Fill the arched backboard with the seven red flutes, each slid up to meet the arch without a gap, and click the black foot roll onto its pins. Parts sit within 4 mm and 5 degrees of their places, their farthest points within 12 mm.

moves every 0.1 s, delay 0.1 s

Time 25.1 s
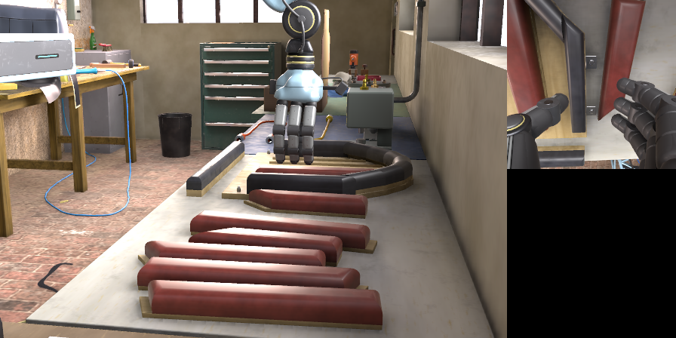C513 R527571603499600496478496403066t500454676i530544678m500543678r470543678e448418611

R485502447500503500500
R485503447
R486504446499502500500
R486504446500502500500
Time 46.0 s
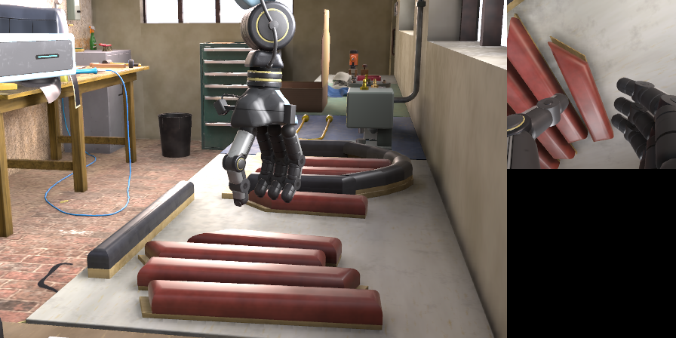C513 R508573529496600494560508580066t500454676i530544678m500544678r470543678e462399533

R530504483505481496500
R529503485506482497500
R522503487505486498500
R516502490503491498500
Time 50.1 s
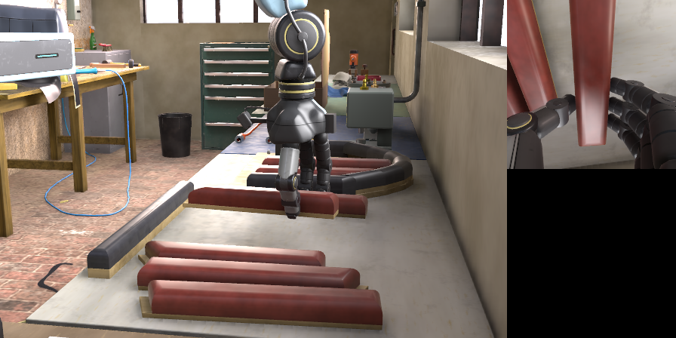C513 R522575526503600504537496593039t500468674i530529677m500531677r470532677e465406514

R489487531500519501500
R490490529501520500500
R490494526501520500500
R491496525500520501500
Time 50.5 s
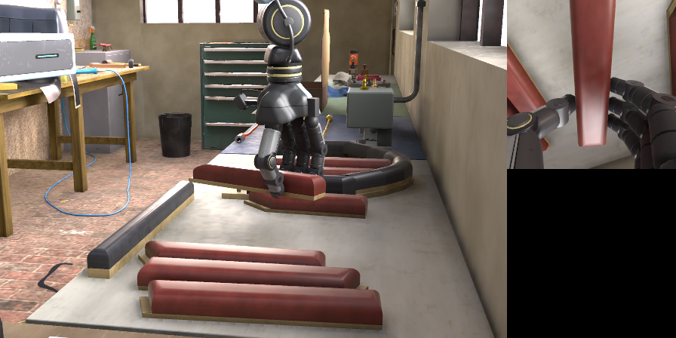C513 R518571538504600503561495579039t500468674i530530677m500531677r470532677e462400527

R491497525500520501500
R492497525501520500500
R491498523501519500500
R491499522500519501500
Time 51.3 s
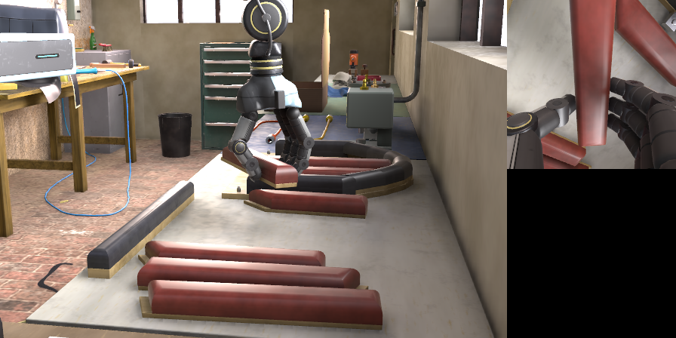C513 R512569558505600502594495533039t500468674i530530677m500531677r470532677e458396550

R491500522501519500500
R492500523500519500500
R492500523500520500500
R492500522500520500500
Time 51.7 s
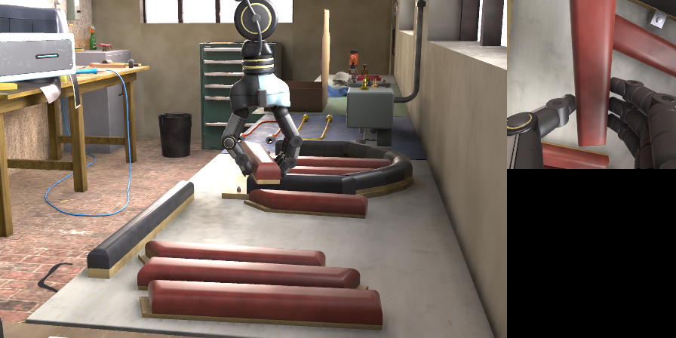C513 R508570567505600501600495505039t500468674i530530677m500531677r470532677e456395561

R492500522501520500500
R491500522501519500500
R491500522500519500500
R491499523500519500500
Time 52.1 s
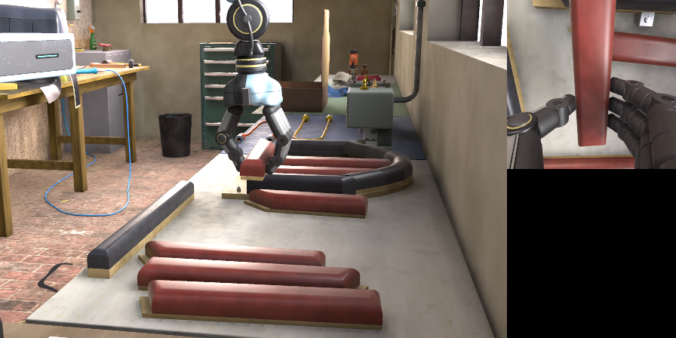C513 R505570576505600501597495477039t500468674i530530677m500531677r470532677e453395572

R492499523500520500500
R492500522500520500500
R492500523500520500500
R492500523500520500500
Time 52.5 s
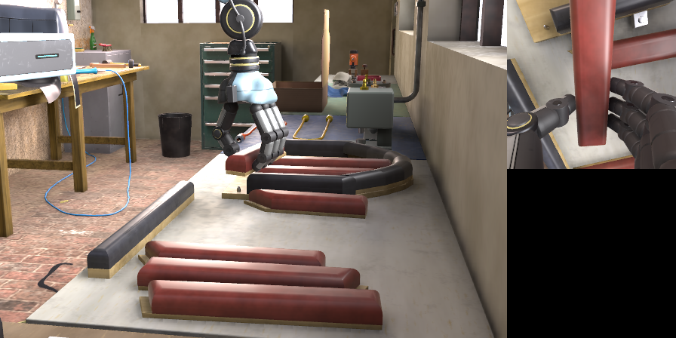C513 R501570586505600499587495450039t500468674i530530677m500531677r470532677e448396584

R492499523501520499500
R492499523501519499500
R491500523500519500500
R491500523500520500500e481507532
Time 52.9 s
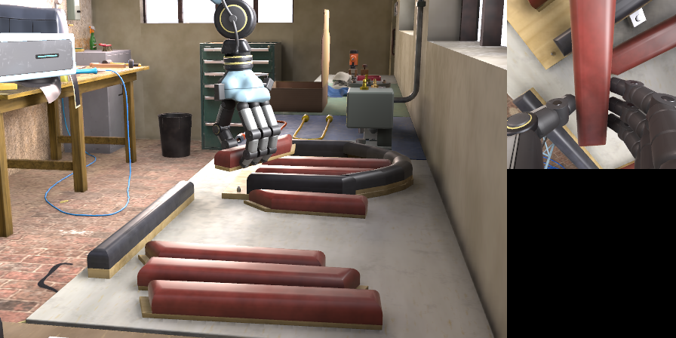C513 R498570595505600498569495428039t500468674i530530677m500531677r470532677e442397595

R492501523500520500500
R492500523500520499500
R492501524500520499500
R491502525500520500500
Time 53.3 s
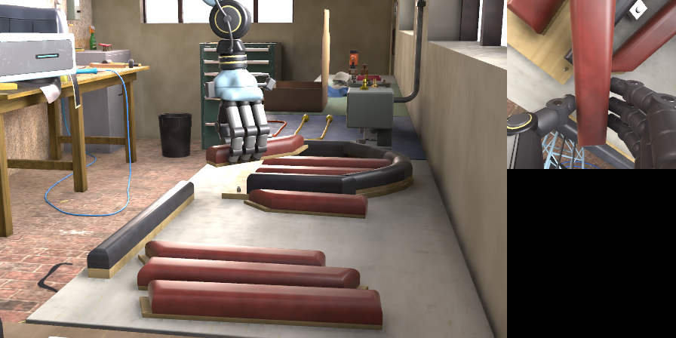C513 R495570605505600497546495411039t500468674i530530677m500531677r470532677e434400607

R491503526500519500500
R491503526500519500500
R490504527500520499500r500482495
R490505528500520499500
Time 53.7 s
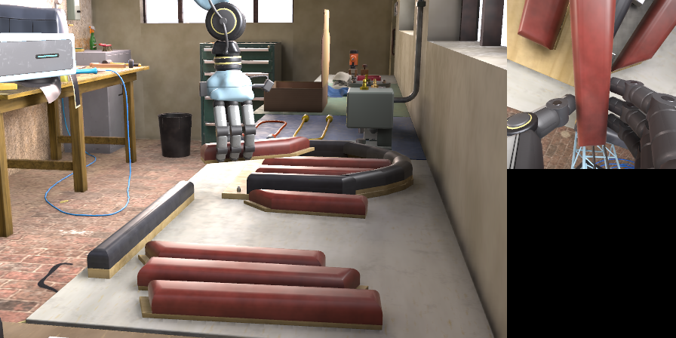C513 R491571615503600495519495402039t500468674i530529677m500531677r470532677e426405619

R489506530500519500500
R490508529500518500500
R491508526500516500500
R493506520501512499500
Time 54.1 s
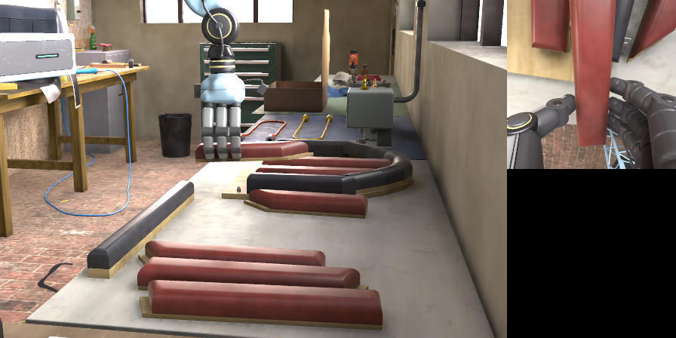C513 R487575627502600494492495400039t500468674i530529677m500531677r470532677e418411629

R495503513501507499500
hold
R499500501500501500500
hold
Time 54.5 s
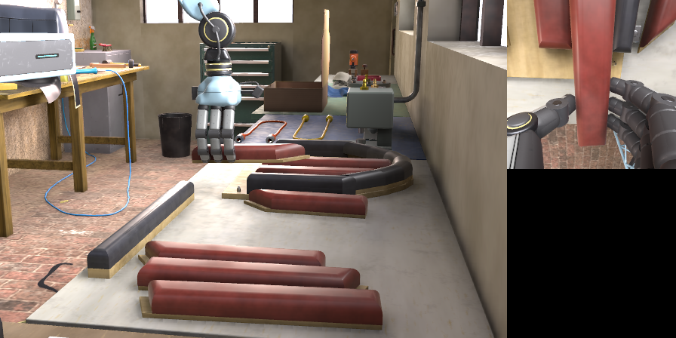C513 R485576632502600495483495402039t500468674i530529677m500531677r470532677e414414633

hold
hold
R502504499500502503500
R503509499500504505500
R503518499
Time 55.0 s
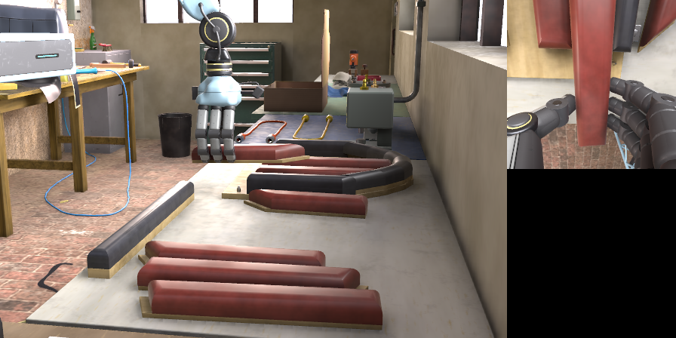C513 R485576632501600495481495402039t500468674i530529677m500531677r470532677e415415634

R501524500e512519506
R499526500e511520506
R500524500e510517504
R500519499e509513502
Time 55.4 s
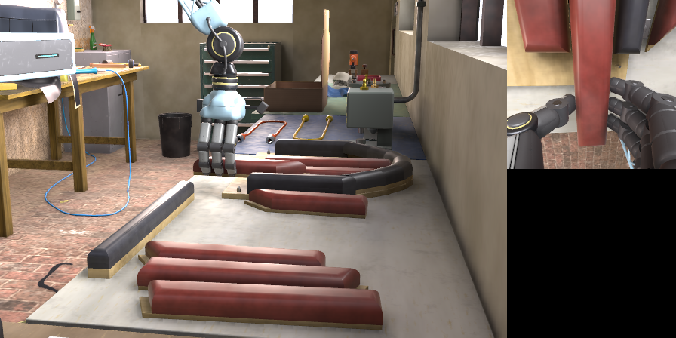C513 R486585632497600495479494402039t500468674i530529677m500531677r470532677e420422636

R500513499e506509502
hold
hold
R499501500
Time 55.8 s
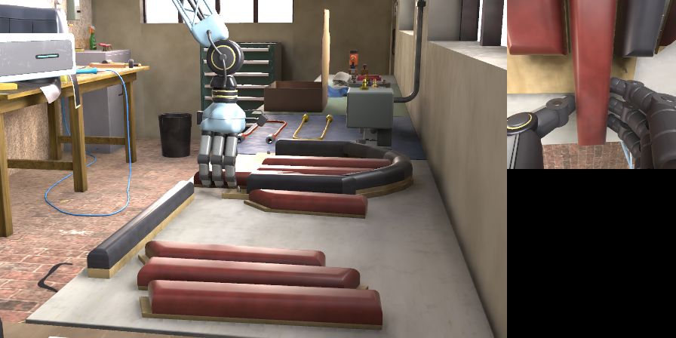C513 R486591632497600495479494402039t500468674i530529677m500531677r470532677e422426637

hold
Rt500519494i500490498m500489497r500486496
Rt500507498i500497499m500496499r500495499
R500500500501501501500t500499500i500501500m500501500r500501500
hold
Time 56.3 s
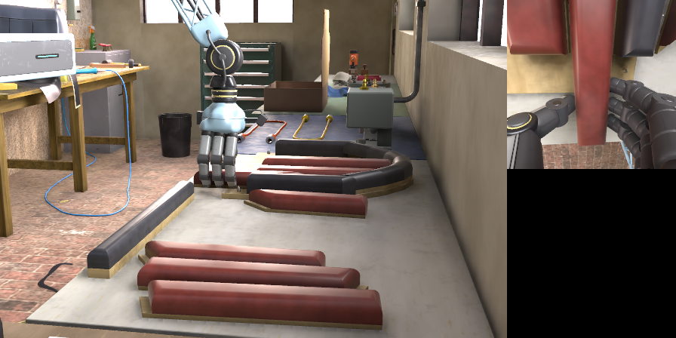C513 R486591632498600494479494402040t500467675i530530677m500531677r470532677e422426637

R500499500
Rt500501500i500501500m500501500r500500499
R499497500500499499500t500499500i500502500m500502500r500502500
R498493500499499495500t500494500i500508500m500507500r500506500
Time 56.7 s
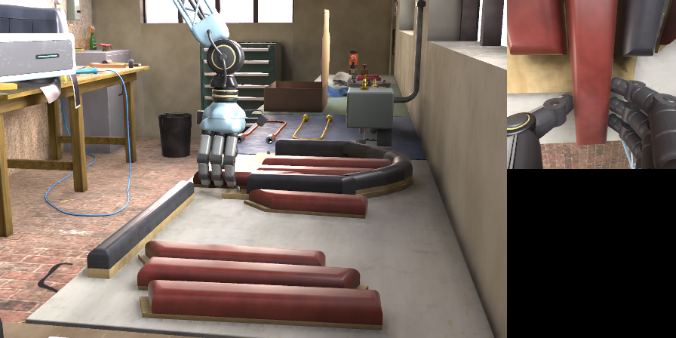C513 R486591632497600495478495403046t500464675i530532677m500534677r470535678e423426636

R495487501499498490500t500489500i500513500m500511500r500511500
R490482503499497486500t500488500i500512500m500511500
R486480504499495483500t500493501i500506501m500505501r500505501
R482482507499493481500r500500501
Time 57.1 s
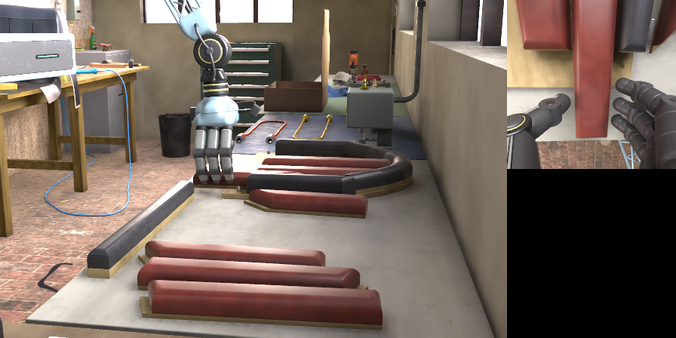C513 R484587633509599495481496402065t500456675i530544677m500544677r470545677e415420637

R478486508499491481500
R477490508500491482500i500499500r500499500
R477492508501491484500e510478479
R479493509501490484500t500501500e510487485
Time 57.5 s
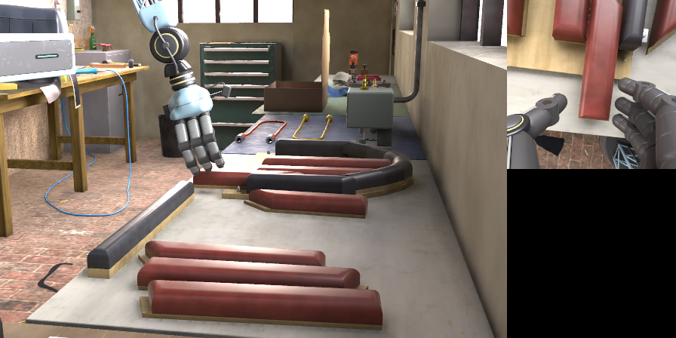C513 R476580636535594497491500400069t500452676i530545678m500545678r470545678e407409633

R479494512502489483500e502497496
R481497513502489483500e495506507
R484499514502490483500e489514516
R487501514502490483500e485521522
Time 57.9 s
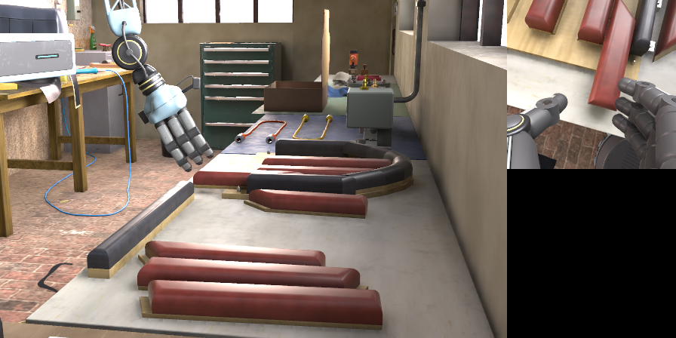C513 R469578640555583505506502400069t500453676i530545678m500545678r470545678e408406630

R488503513502490483500
R492504510502491485500
R497505507502492487500
R508507502501495491500
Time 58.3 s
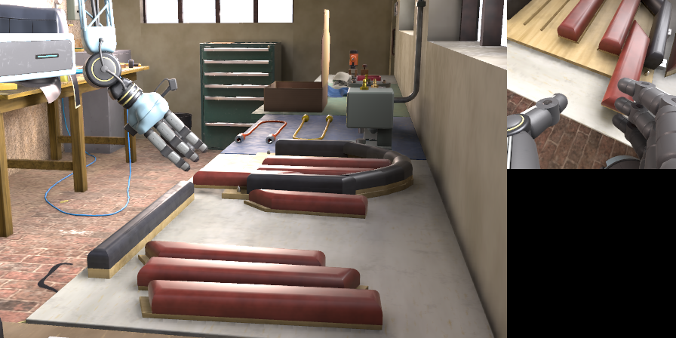C513 R464578646571569516520502402069t500453676i530545678m500545678r470545678e402415639

R519508497501497494500
R530506494e518514501
R535504492e522509496
R538502493e524504493
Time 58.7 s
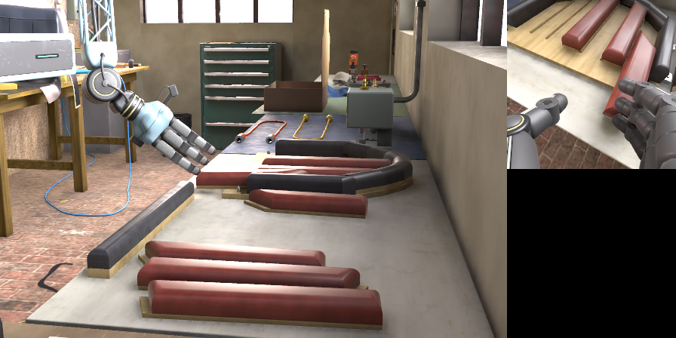C513 R471581646576562521526501403069t500453676i530545678m500545678r470544678e405423643

R538502492
R538501492
R538501492
R533501494e521504491
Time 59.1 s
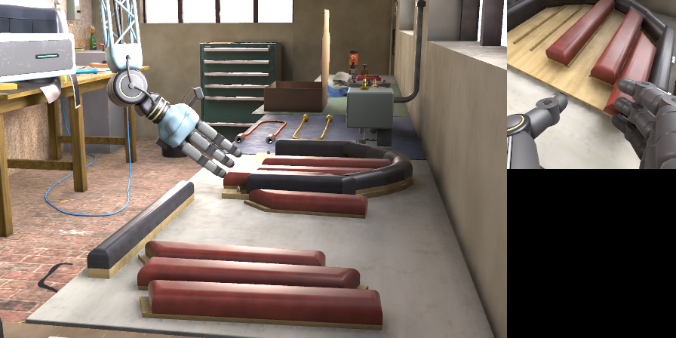C513 R486581643576562521526501403069t500453676i530545678m500545678r470544678e416425639

R528501495e515504494
R520500496e511503495
R514499497r500501500e509501495
R507499498e505501497
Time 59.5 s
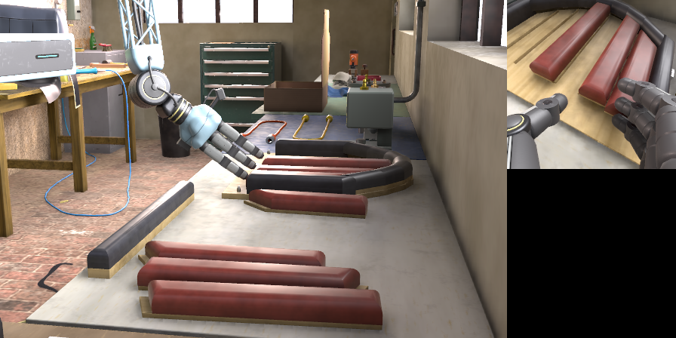C513 R498582641576562521526501403069t500453676i530545678m500545678r470544678e423426636

R501499500e501500499
R499499500
R498499500r500502500
hold
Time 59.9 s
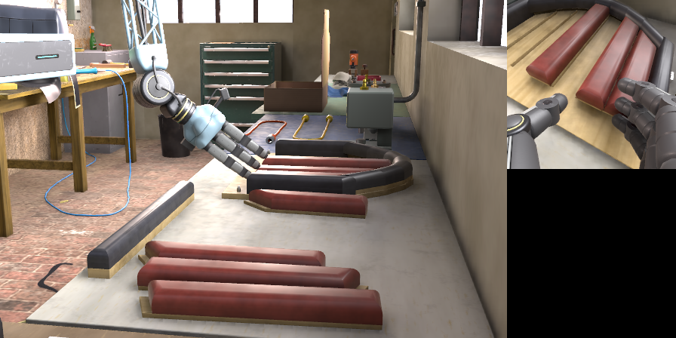C513 R500582641576562521526501403069t500453676i530545678m500545678r470544678e424426635

hold
Rr500500501
Rr500499500
R499499499r500499500
R494491498500501500500
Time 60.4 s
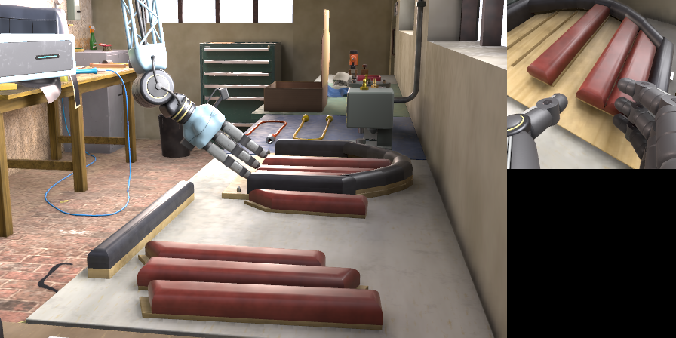C513 R499581641576562521526501403069t500453676i530545678m500545678r470545678e424425635

R488481497500502500500
R489475492500506500500
R495475485500510500500
R501481476500515500500e483485499
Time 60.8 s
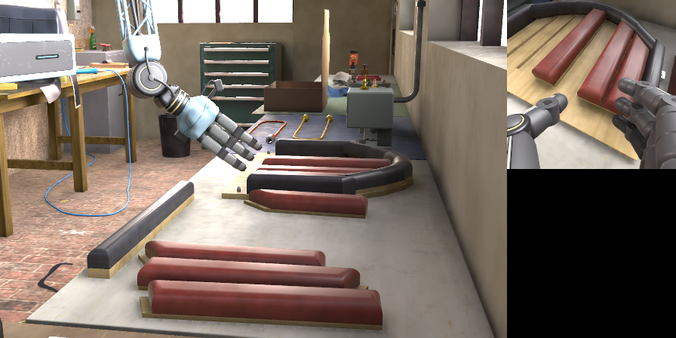C513 R496575639577562518522501403068t500453676i530545678m500545678r470545678e420419634

R503488470500518500500
R503492467499520499500
R504495466499520500500
R504497465499520500500
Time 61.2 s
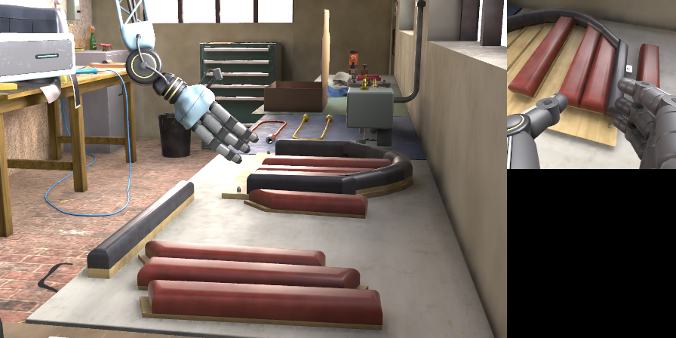C513 R497569628579561500499501400068t500453676i530545678m500545678r470545678e414414634

R505498465500521500500e493504506
R505499465500521500500
R505500466499521500500
R505500465499521500500
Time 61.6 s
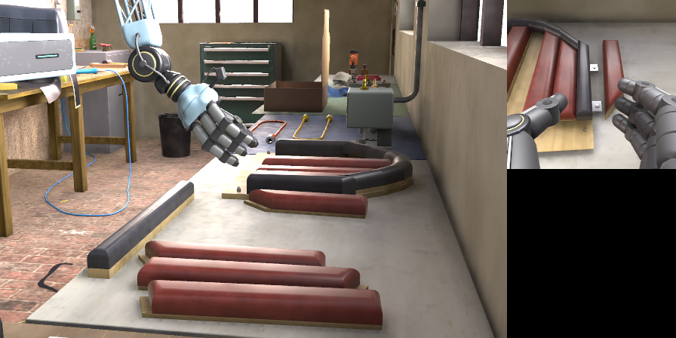C513 R498568613576562478471501404068t500453676i530545678m500545678r470545678e412415635

R505500464499521500500
R505500465500521500500
R505500465500521500500
R505500465500520500500
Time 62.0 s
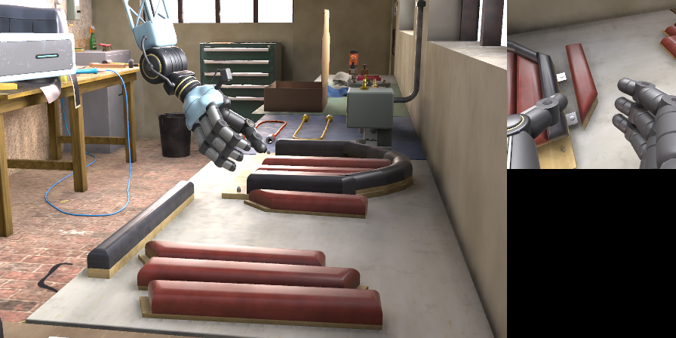C513 R500568598566562457445501416068t500453676i530545678m500545678r470545678e416416634

R505500465499520500500
R506500464499520500500
R506500464500521501500
R506500464500521501500e531501478
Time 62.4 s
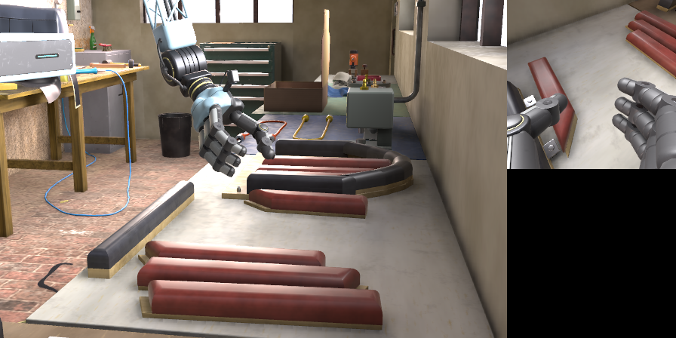C513 R502568584551561440424501435068t500453676i530545678m500545678r470545678e427417628

R506499464500520500500
R505500465500520500500
R505501465501520500500
R506501464502520501500
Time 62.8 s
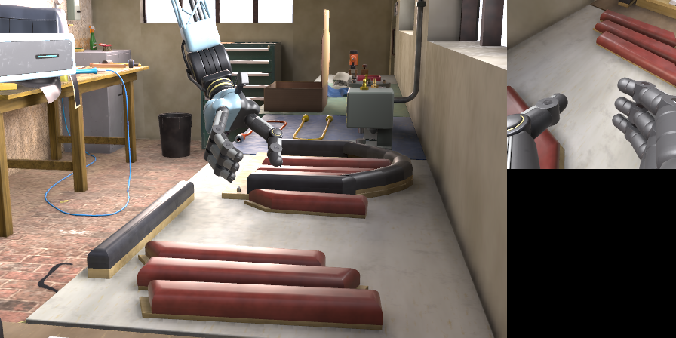C513 R503568569532562428408501460068t500453676i530545678m500545678r470545678e440417618

R506500464502520501500
R506500464503520501500
R506501464503520501500
R506500464504520500500e526501464
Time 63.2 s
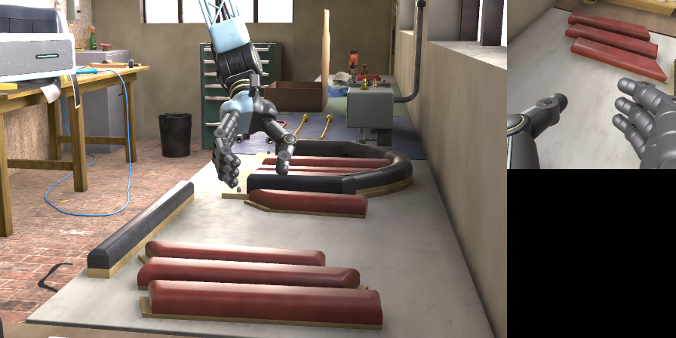C513 R505569554510564424401500487068t500453676i530545678m500545678r470545678e452418605

R505501464505520500500e523500463
R505500464506519500500
R505501464506519499500
R506501464506519499500
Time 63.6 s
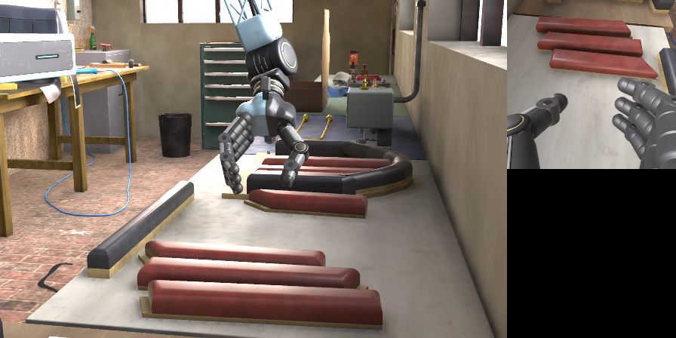C513 R507569540489569428401500516068t500453676i530545678m500545678r470545678e462418590

R505501465507519498500
R505501465508519497500
R504502465508518496500
R504502466508518496500e510496455
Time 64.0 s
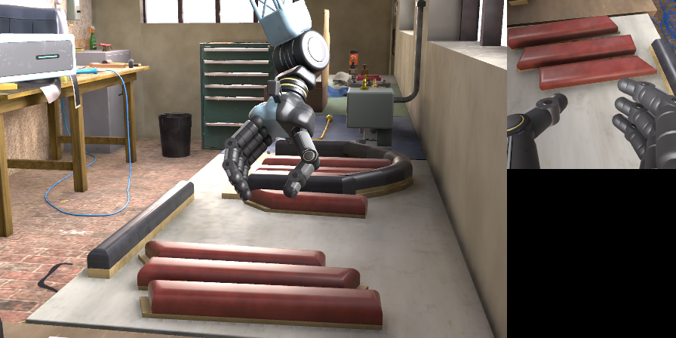C513 R509570526473576441409500542068t500453676i530545678m500545678r470545678e470417571

R504501466509518495500e507495455
R504501466509517495500
R503502466508517494500
R504502467508517493500
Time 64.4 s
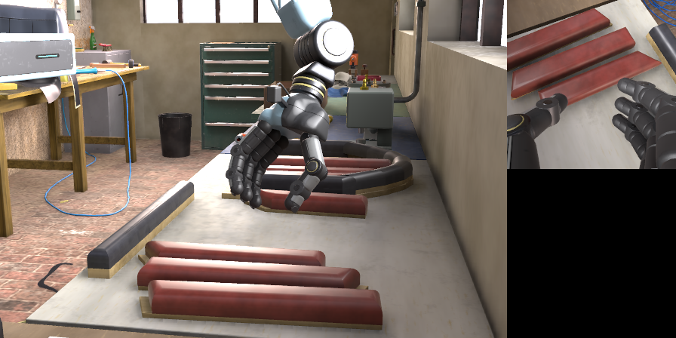C513 R510571512465584458422499563068t500453676i530545678m500545678r470545678e473415553

R504502469507517493500e498494448
R502501467507517493500e495494442
R502502467507517492500e492495439
R502502467506517491500e488495439
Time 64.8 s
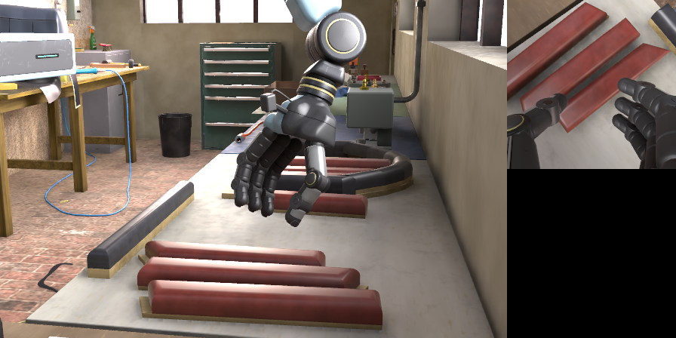C513 R512572499465590475440499580068t500453676i530545678m500545678r470545678e473413532

R502502467506518491500e486496441
R503502467505518491500e484497444
R502502467505517491500e482498446
R502502468504517490500e480498450
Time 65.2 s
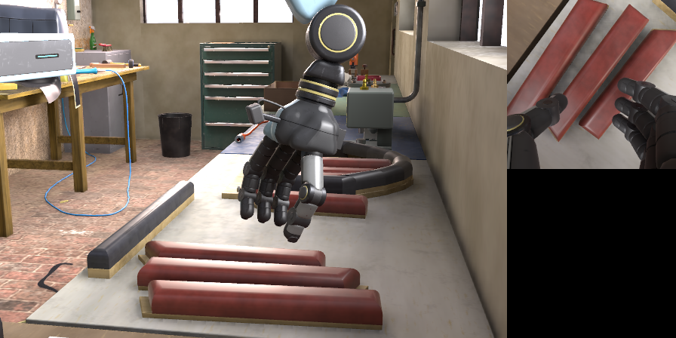C513 R513573486472595490462498592068t500453676i530545678m500545678r470545678e467412508

R502502467503518490500e479498454
R502503467502518490500e477499455
R502503468502517490500e475501454
R501503469502516490500e474501457
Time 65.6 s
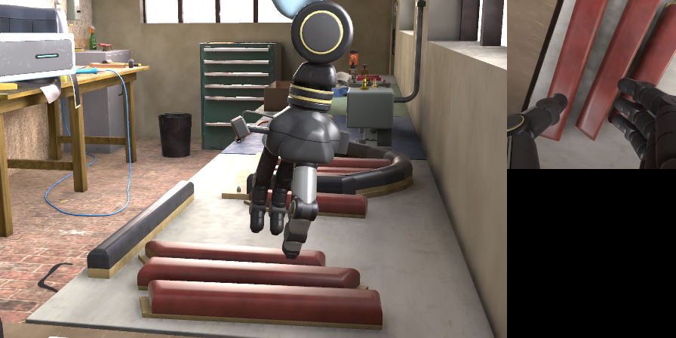C513 R514574473484599500485498599068t500453676i530545678m500545678r470545678e459412489

R501502470501516490500e476501463
R501502476500514492500e481500473
R501501483500510494500e486500481
R500501491500505496500
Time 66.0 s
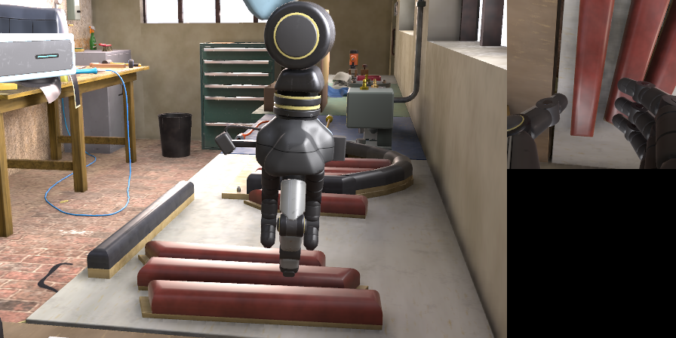C513 R515575461497600503507497600068t500453676i530545678m500545678r470545678e450412474

R500500496500502498500
hold
hold
R501513501e501511491
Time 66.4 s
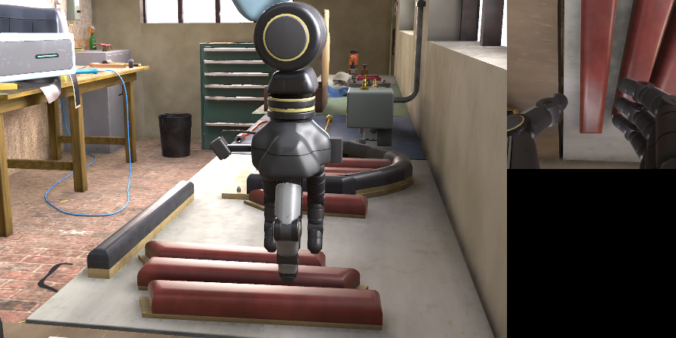C513 R515575459501600503512496599068t500453676i530545678m500545678r470545678e448412472

R501525501e502521483
R501532501e504527480
R501529500e504524484
R499522502e503519488
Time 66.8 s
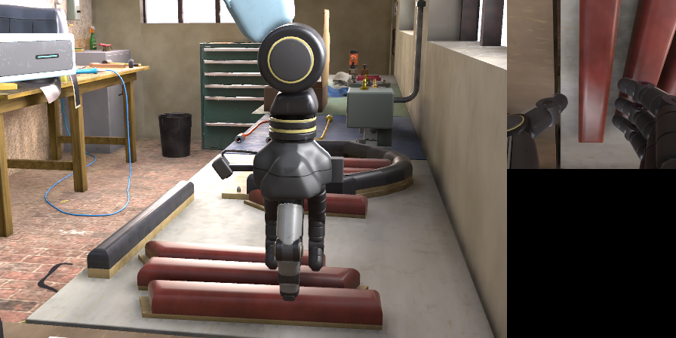C513 R516583459500600503512497599068t500453676i530545678m500545678r470545678e449419466

R499516501e501514491
R500510499e499510492
R500509498e498509491
R500507496e497508491
